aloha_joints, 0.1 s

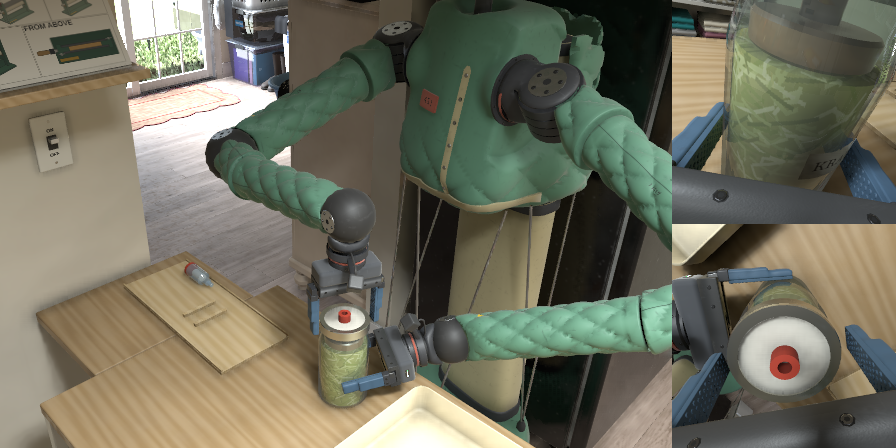R joints 73 -1 -80 91 -107 101 13, 644 299 172, 0 -1 -100, 97 -25 0, 102. L joints 53 74 -96 127 -52 -38 -62, 643 298 61, 89 -41 -19, -42 -91 0, 91. Torso joints 754. Base. Camera 1210 1044 874, -52 -71 -48, -81 58 2
[0.925, 1.294, -1.677, 2.215, -0.912, -0.665, -1.084, 0.83, 1.282, -0.014, -1.389, 1.593, -1.870, 1.758, 0.233, 0.93, 0.754, 0.000, 0.000, 0.000]

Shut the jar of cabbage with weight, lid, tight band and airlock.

[0.927, 1.294, -1.677, 2.216, -0.904, -0.663, -1.087, 0.64, 1.281, -0.011, -1.388, 1.598, -1.869, 1.752, 0.216, 0.93, 0.754, 0.000, 0.000, 0.000]
